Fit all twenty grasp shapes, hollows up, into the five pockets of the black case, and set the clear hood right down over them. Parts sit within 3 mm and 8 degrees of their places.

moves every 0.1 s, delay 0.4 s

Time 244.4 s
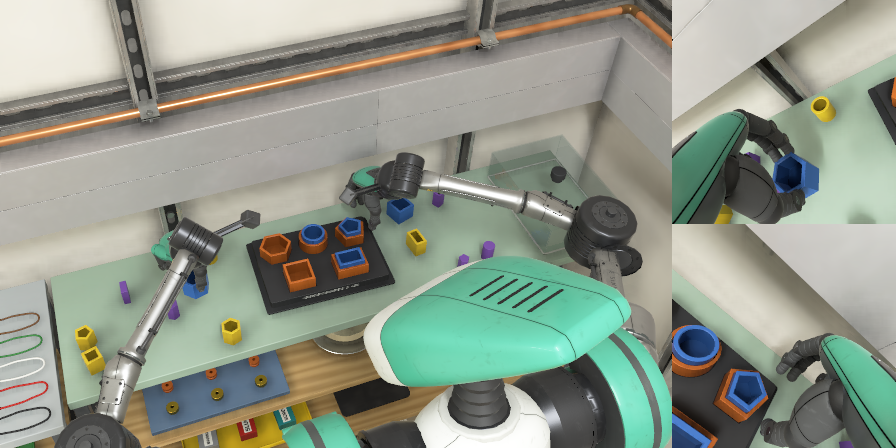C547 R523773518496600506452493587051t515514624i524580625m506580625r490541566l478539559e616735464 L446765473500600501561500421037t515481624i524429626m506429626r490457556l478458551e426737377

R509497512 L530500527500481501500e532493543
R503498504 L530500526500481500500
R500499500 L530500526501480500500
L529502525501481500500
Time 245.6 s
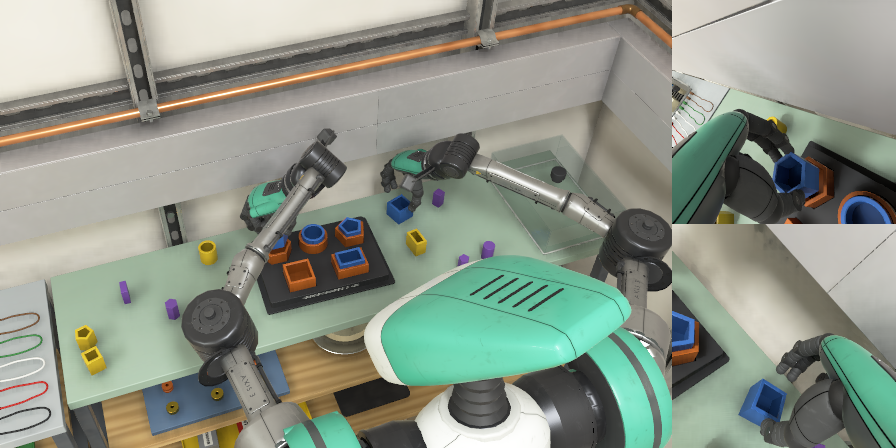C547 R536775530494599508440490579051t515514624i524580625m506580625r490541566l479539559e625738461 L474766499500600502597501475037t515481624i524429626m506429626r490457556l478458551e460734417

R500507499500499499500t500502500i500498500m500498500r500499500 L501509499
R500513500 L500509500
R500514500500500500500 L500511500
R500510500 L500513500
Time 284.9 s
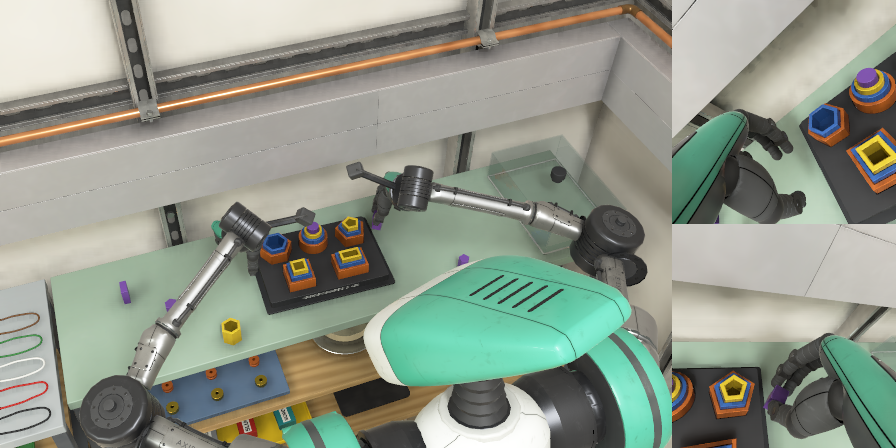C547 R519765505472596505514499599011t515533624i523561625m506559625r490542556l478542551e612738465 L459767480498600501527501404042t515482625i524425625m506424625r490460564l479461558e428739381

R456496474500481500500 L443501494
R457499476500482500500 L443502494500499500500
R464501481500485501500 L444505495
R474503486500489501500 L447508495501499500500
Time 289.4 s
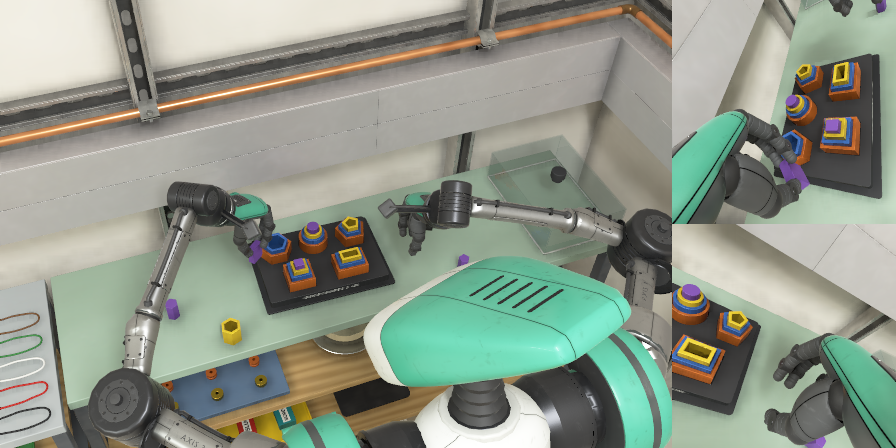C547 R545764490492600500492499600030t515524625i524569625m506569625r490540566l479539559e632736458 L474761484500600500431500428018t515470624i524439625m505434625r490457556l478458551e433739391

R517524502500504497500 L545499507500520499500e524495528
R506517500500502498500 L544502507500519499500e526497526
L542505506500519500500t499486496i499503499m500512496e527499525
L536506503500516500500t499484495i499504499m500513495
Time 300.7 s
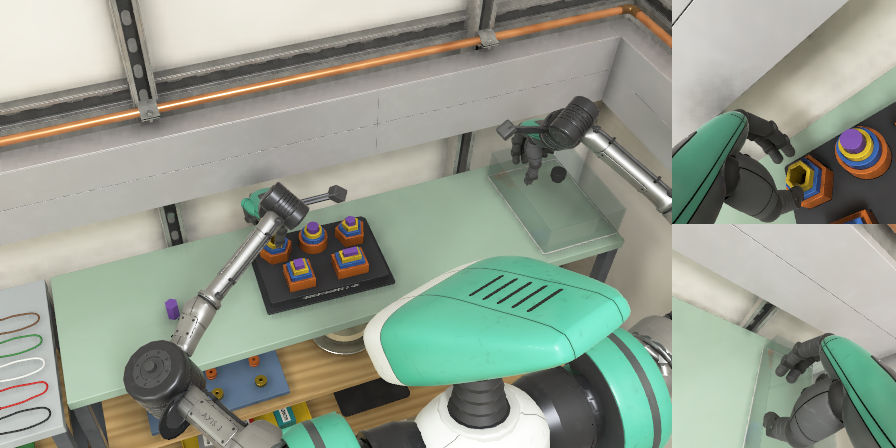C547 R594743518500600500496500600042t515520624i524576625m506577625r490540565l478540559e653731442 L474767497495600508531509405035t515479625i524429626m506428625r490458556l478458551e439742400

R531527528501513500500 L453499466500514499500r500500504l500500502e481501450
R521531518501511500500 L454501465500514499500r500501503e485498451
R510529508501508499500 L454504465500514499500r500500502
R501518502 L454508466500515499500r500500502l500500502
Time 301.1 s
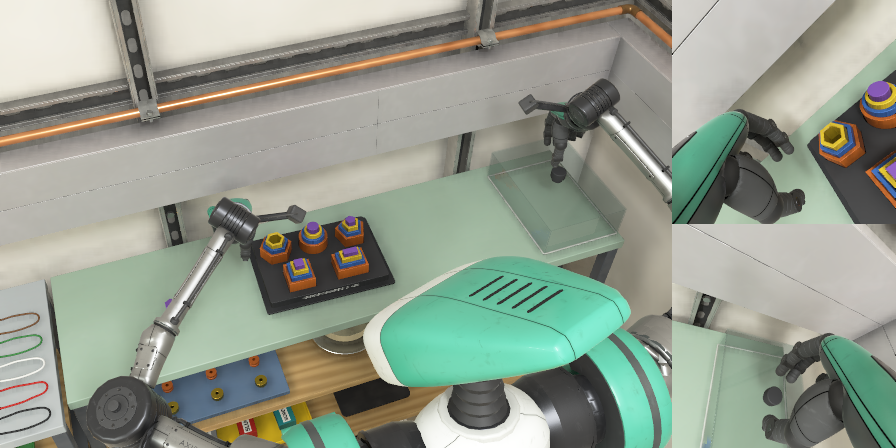C547 R610747532500600500515500599046t515517624i523577625m506578625r490540566l479539559e652732443 L457766485497600509511509401039t515481625i524426626m506426625r490459562l478460556e428742381

L456514468500514499500
L468520477500512499500
L482522487500508500500l501501501
L494516496499505500500
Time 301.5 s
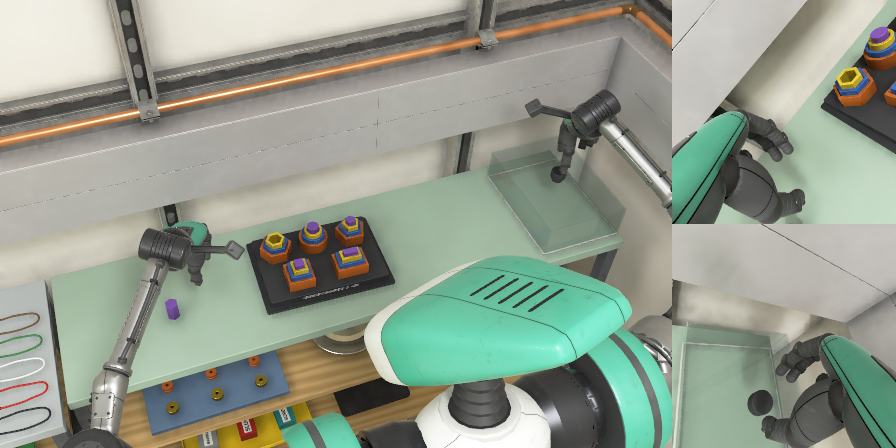C547 R616758537501600500526500596046t515517625i523577625m506578625r490540566l479539559e652734443 L439767472500600509491509401040t515481625i523426626m506426625r490459565l478460558e423742362

hold
L500500500
hold
hold
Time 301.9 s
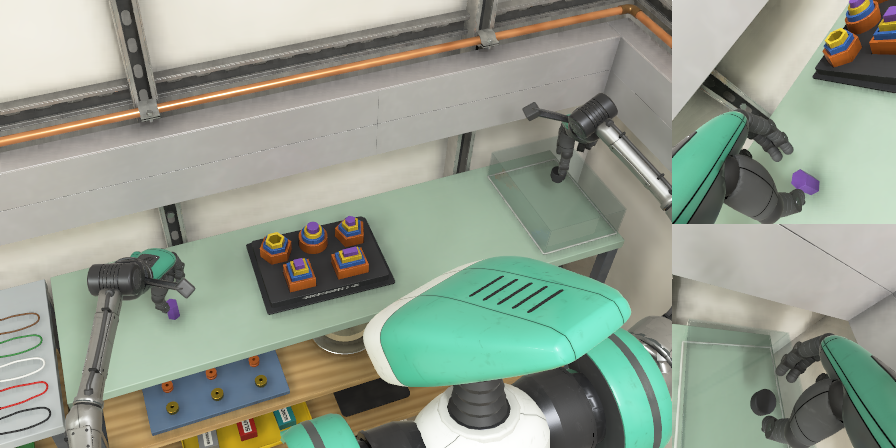C547 R616758537501600501526499596046t515517625i523577625m506578625r490540566l479539559e652734443 L430775465502600509479509403040t515481625i523426626m506426625r490460566l479461560e423743355

hold
L500503500t500494500i500506500m500505500
L500507499
L500509499i500506500m500505500
L500509500t500495500i500506500m500505500
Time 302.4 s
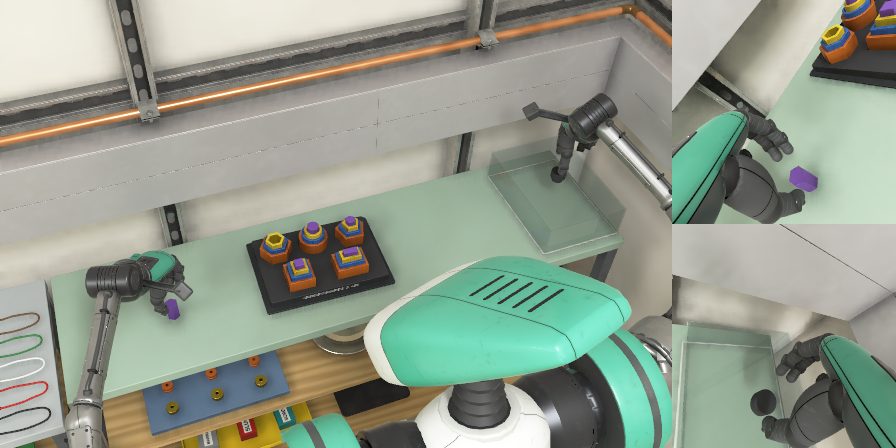C547 R616758537501600501526499596046t515517625i523577625m506578625r490540566l479539559e652734443 L430775465502600508478509403040t515481625i523426626m506426625r490460566l479461560e423743355

L500508500t500495500i500506500m500505500
L500507500t500495500i500506500m500505500
L500504499t500495500i500506500m500505500
Lt500498500m500505500
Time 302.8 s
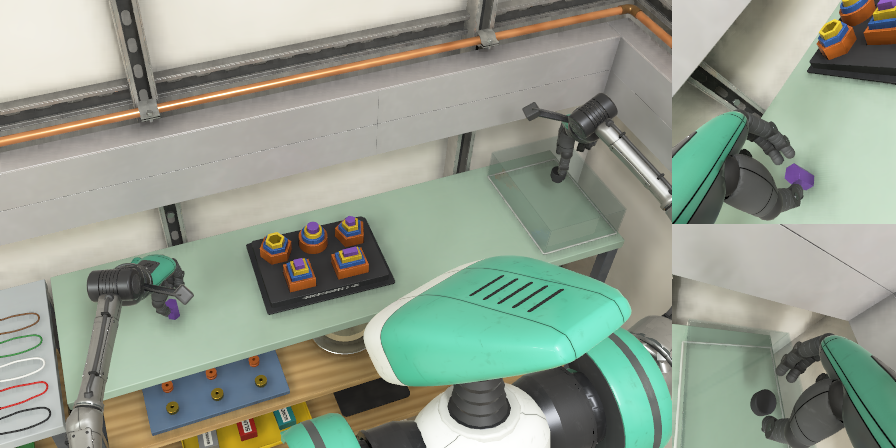C547 R616758537501600501526499596046t515517625i523577625m506578625r490540566l479539559e652734443 L430778465502600508478509403027t515474625i524433626m506432625r490460566l479461560e423743355

Lt500500499i500501500m500502500
L500500500t501489497i499506498m500504498r500500499l500500499
Lt502477492i498511496m500508496r500500497l500500497
Lt503470488i498515494m500512494
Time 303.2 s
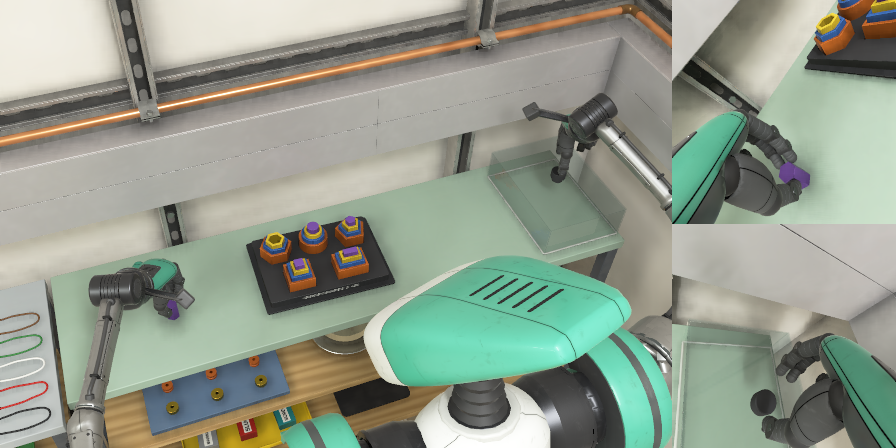C547 R616758537501600501526499596046t515517625i523577625m506578625r490540566l479539559e652734443 L430780465502600508478509403018t515471625i524439626m506437626r490460566l479461560e423744354

Lt503472489r500500497l501500497
Lm499514494r500500497l501499497
L501499501t502475491i497512496m499514494
L506497505t502477491i497510496m499513494r500500497l500500498
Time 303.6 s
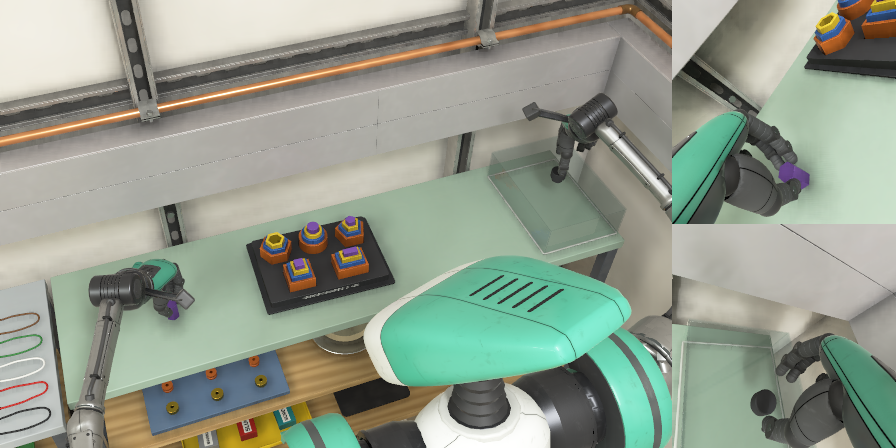C547 R616758537501600501526499596046t515517625i523577625m506578625r490540566l479539559e652734443 L430780465502600508478509403014t515468624i524441625m506438625r490460564l479461557e423744354

L512493509500499500500t502479492m500512494r500500497l500500498
L521488515500496500500t501480493i497509497l500500498
L528484519500492501500m501511495r499499497l500499498
L535482524501490501500t501481493e502496525
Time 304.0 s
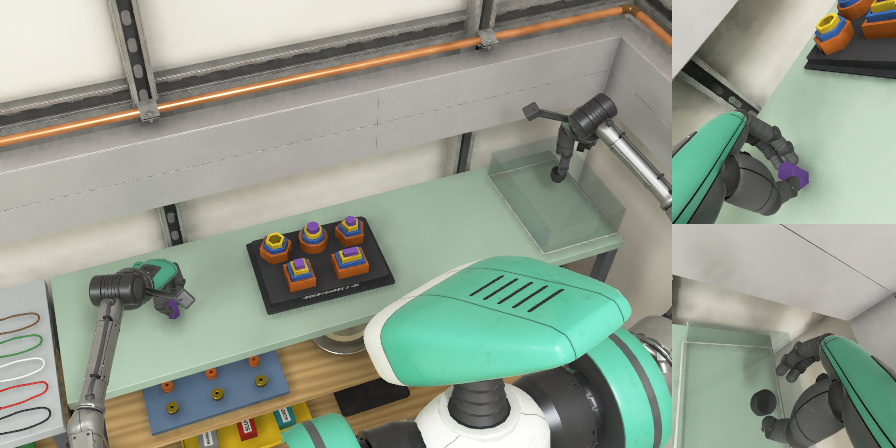C547 R616758537501600501526499596046t515517625i523577625m506578625r490540566l479539559e652734443 L430780466502600508478509403012t516467624i525442625m505438625r491460561l479460554e423744355

L538480526501490501500e504497531
L541480528500490500500m500510496r500499499l500499499e507498537
L542481529500490500500
L541482529500490500500
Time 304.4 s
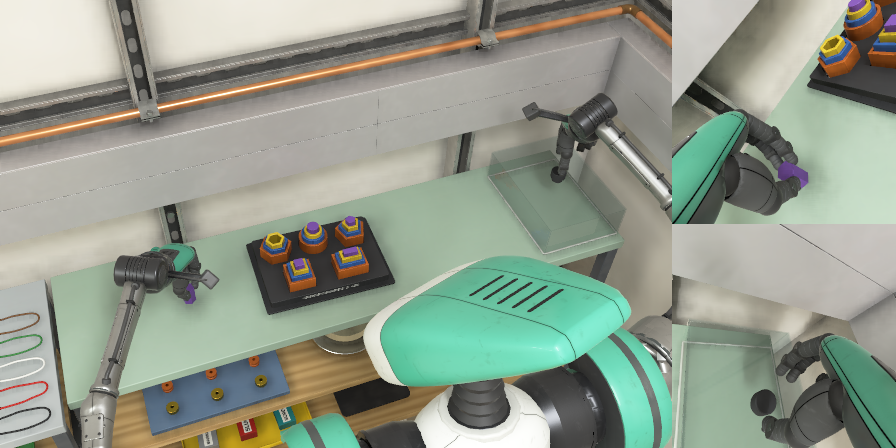C547 R616758537501600501526499596046t515517625i523577625m506578625r490540566l479539559e652734443 L441774473500600509488509401012t516467624i524442625m506438625r490459558l479460552e424744363

L541483529500490501500t500482494i498509497r500499499
L541485529500489501500
L541487528501490501500
L533493524501492501500e520493533
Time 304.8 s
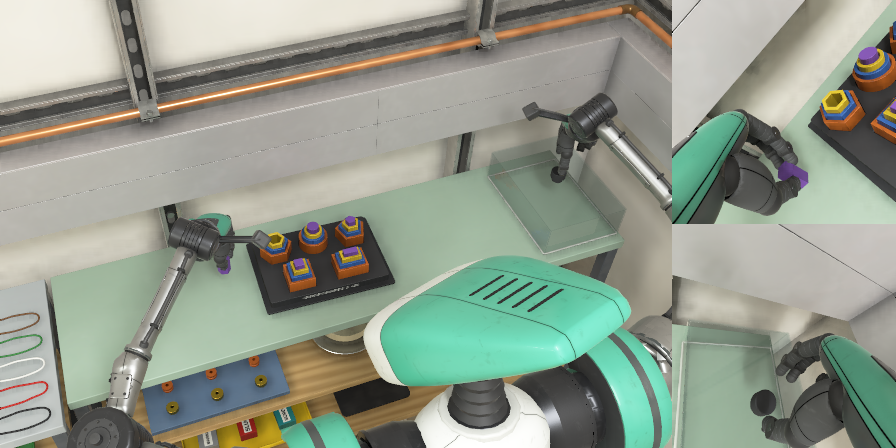C547 R616758537501600501526499596046t515517625i523577625m506578625r490540566l479539559e652734443 L457767485499600509502509400013t516467624i524442625m506438625r490458557l478459551e427743379

L523499519501494500500i498508497r500499499e516494524
R500499499 L511501510
L504500503500499500500
hold
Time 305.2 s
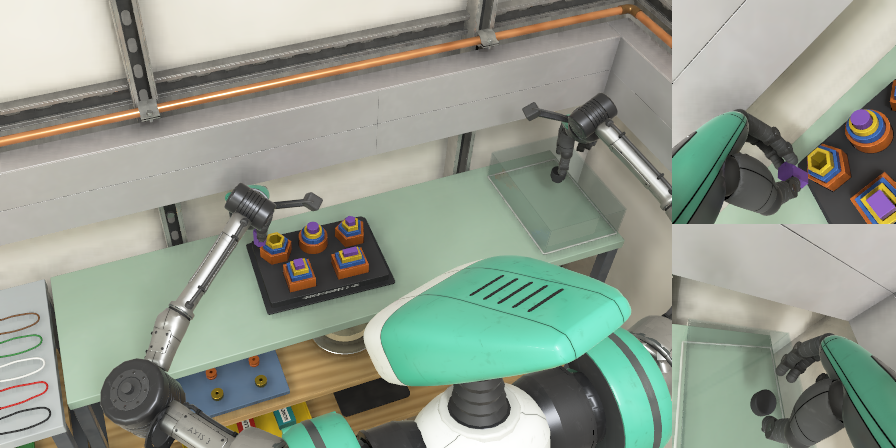C547 R616758537501600501526499596046t515517625i523577625m506578625r490540566l479539559e652734443 L473762496497600509515510402013t515468624i524442625m506438625r490458556l478459551e436741396

hold
L500504500500501499500
L500507500499502498500
L500509500
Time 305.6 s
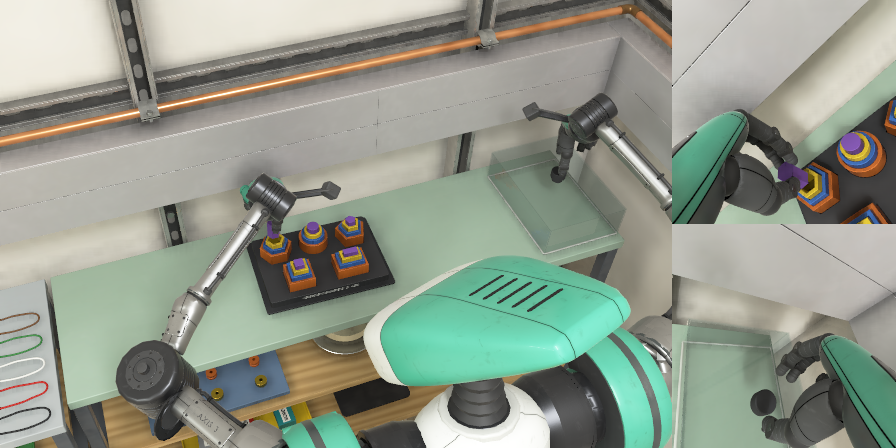C547 R616758537501600501526499596046t515517625i523577625m506578625r490540566l479539559e652734443 L476762498497600509518510402013t515468624i524442625m506438625r490457556l478459551e439740399

L500509499
L500511499499500500500
L500511500
L500510500
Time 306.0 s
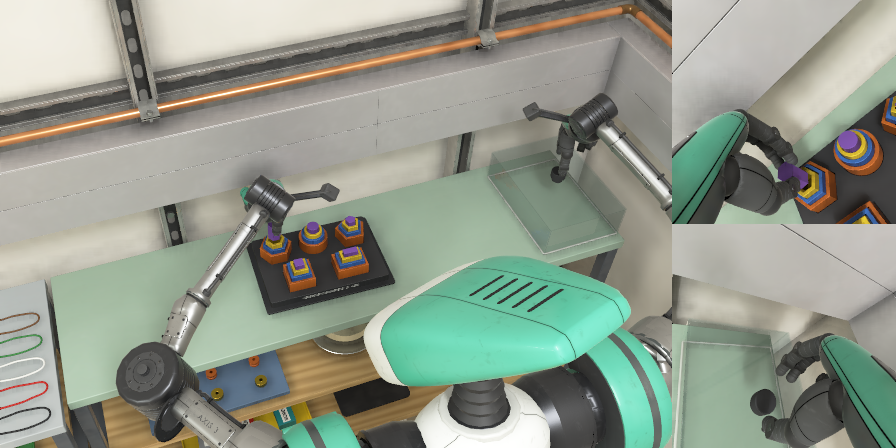C547 R616758537501600501526499596046t515517625i523577625m506578625r490540566l479539559e652734443 L476764499498600508516508402013t515468624i524442625m506438625r490457556l478459551e438741399

L500508500
L499505499
hold
hold
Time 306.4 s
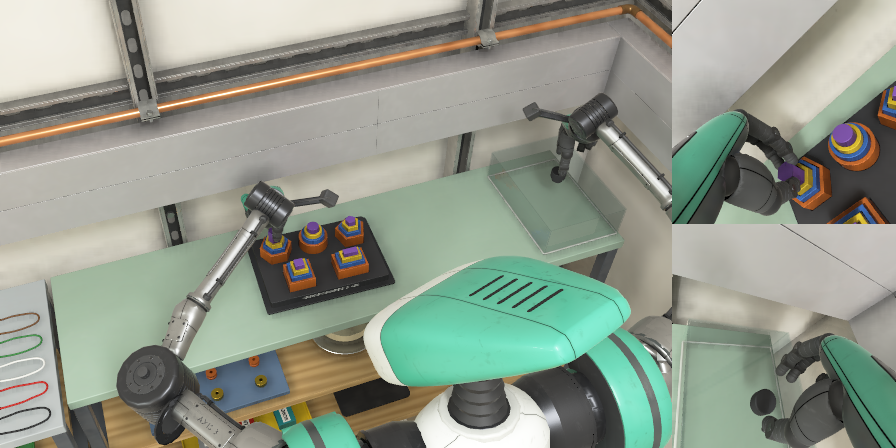C547 R616758537501600501526499596046t515517625i523577625m506578625r490540566l479539559e652734443 L476769499499600507516507402013t515468624i524442625m506438625r490457556l478459551e438743399

hold
R499511499t500507500i500495500m500495500 Lt500491498i499504499m500505498
R498521499 Lt500499500i500501500m500501500
R498522499i500495500 Lt500501500i500499500m500499500
R499514499t500505500i500495500m500495500 L500498500t500501500i500498500m500498500
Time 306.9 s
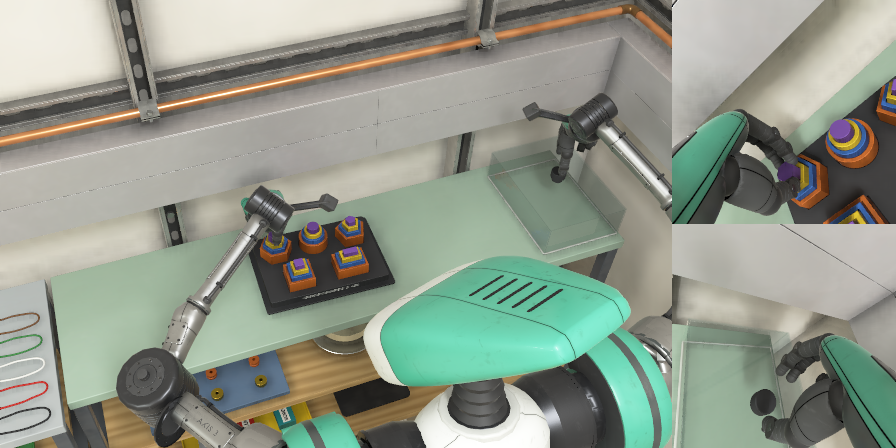C547 R616758537501600501526499596046t515517625i523577625m506578625r490540566l479539559e652734443 L476770498499600507516507402013t515468624i524442625m506438625r490457556l478459551e438743398

R500506499t500505500i500495500 L500490500t500501500i500497500m500498500
Rt500505500i500495500m500495500 L499482498t500502500i500497500m500497500
Rt500500499i500495500m500495500 L492481488500498500500t500508500i500489500m500492500r500502504l500500502
R500500500i500495500 L483485477499497500500t500513500i500485500m500487500l500501503
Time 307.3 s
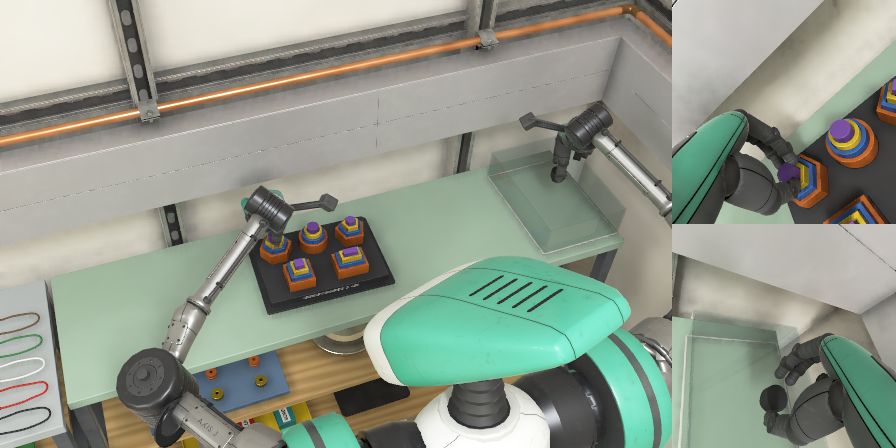C547 R615765537501600501526499596034t515523625i523572625m506573625r490540566l479539559e653736442 L476770498499600507516507402016t515470625i524441626m506437625r490457556l478459551e438743398

Ri500495500m500495500 L475486468498496500500t500517500i500481500m500483500r500502507l501502506
Ri501500500m500495500 L471485463498497499500t500514500i500485500m500486500l500501504e480493467
Rt500502500i500498500m500499500 L470484460498497499500m500493500r500501504e480492463
Rt501510498i499496498m500498498r500500498l500500498 L470484459498497500500l500500502e482493461
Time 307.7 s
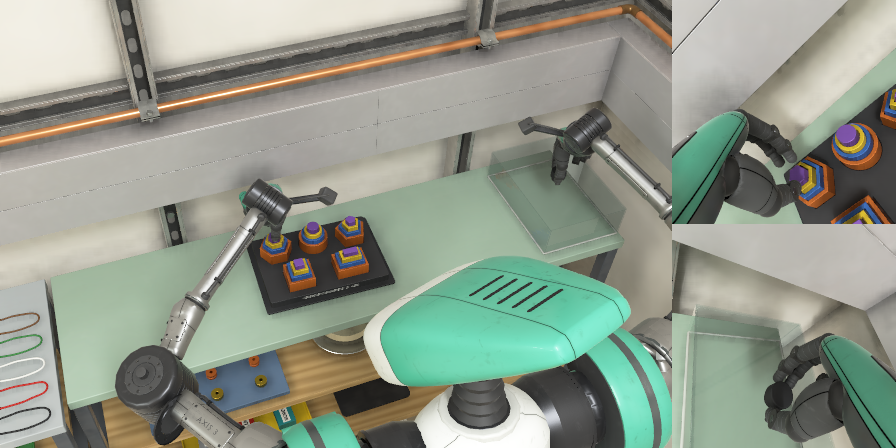C547 R615766537501600501526499596026t515525625i523566625m506567625r490540566l479539559e653736442 L474764495498600507518508402027t515474625i524434626m506431625r490458557l478459552e436741395

Rt501513497i499493498m500497498r500500497 L470485459498496500500r500500502e485494462
Ri499494498m500496498l500500497 L470485459498496499500r500500502
Rt501511498i499494499m500495499r500500497 L470485459498496499500l500500502
Rt501511498r500500497l501500498 L470485460498497499500
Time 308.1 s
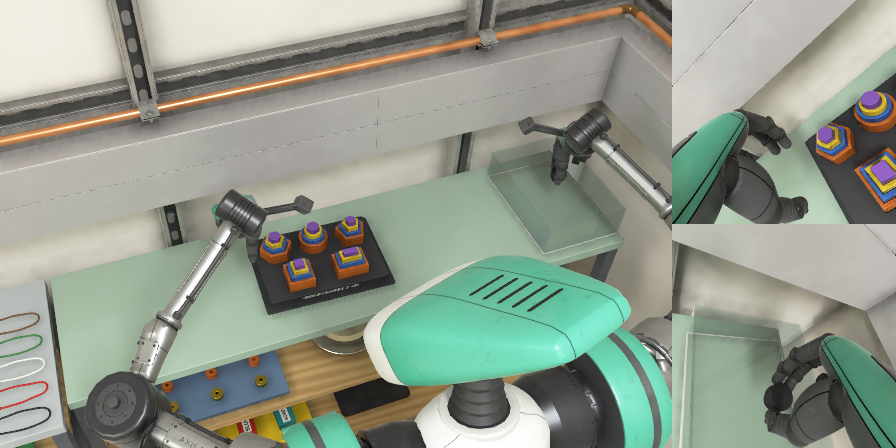C547 R615766537501600501526499596025t515524624i524565626m506565626r490540566l479539559e653736442 L462758481498600505523505403059t515490625i524416626m506416625r490460563l478460557e428739381

Ri499493498m500494498l501501498 L469484460498497499500
Rt501512497r500500497l501501498 L470484461498497499500
L475487467498497500500
Rr500500497l500500498 L482491476498498500500
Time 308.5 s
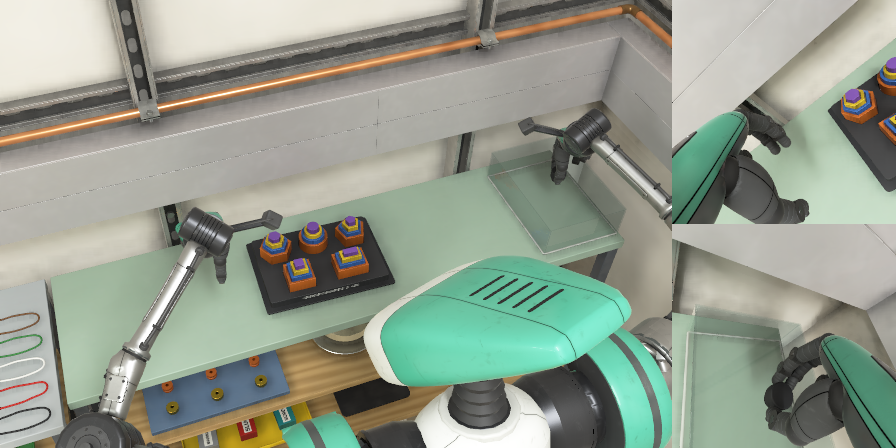C547 R615766537501600501526499596023t515526624i524564625m506564625r490540562l479539556e653736442 L450753464498600503528504404060t515491625i524416626m506416625r490460565l478461559e423737365

L490495487
Rr500501498l500500498
hold
hold
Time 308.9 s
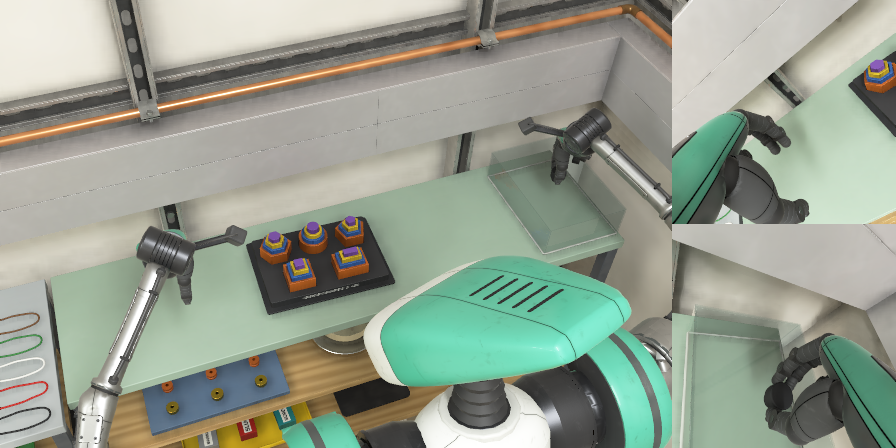C547 R615766537501600501526499596022t515526624i524564625m507564625r491540560l479540554e653736442 L438747450499600501532502405060t515491625i524416626m506416625r490460566l478460559e423735351

R496496496r499501499l500501499
R492492491500499500500 L500499499
R486487484500492500500t501513497r499501499
R481483477500485500500t501515496i499492498m499494497r500501499l500501499
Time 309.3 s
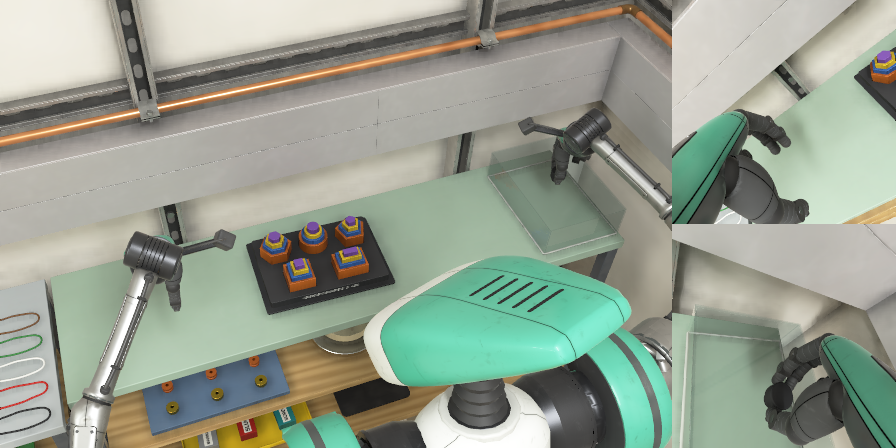C547 R615766537501600501526499596022t515526624i524564625m507564625r491541557l479540552e653736442 L437746448499600500532501405060t515491625i524416626m506416625r490460566l478460559e423735350

R473480470500480501500t501516496m499493498r500502499
R466479466500479501500m499493497
R461482466500479500500t502517495i498491497m500492497
R458484468500479500500i498490497
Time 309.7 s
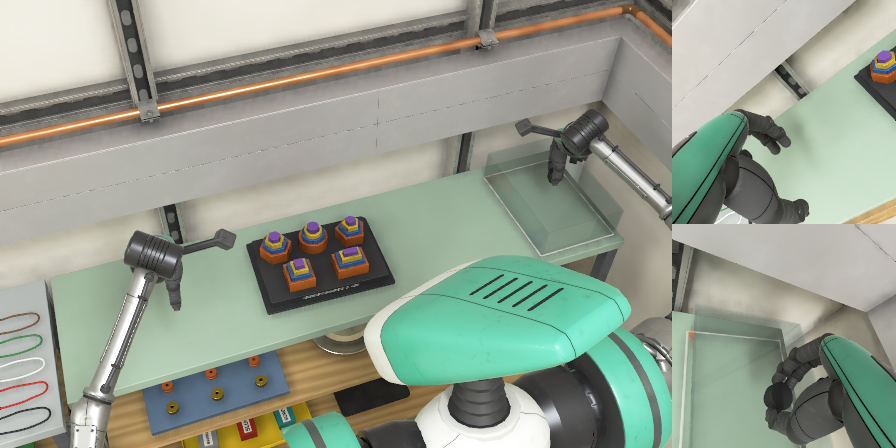C547 R611763533501600500519499598022t515526624i524564625m507564625r490542556l479541551e655735440 L437746448499600500533500405060t515491625i524416626m506416625r490460566l478460559e423734350

R455486471499479500500
R454486473499479500500 L500500500
R452487475499479500500e489495513
R451488477500480501500
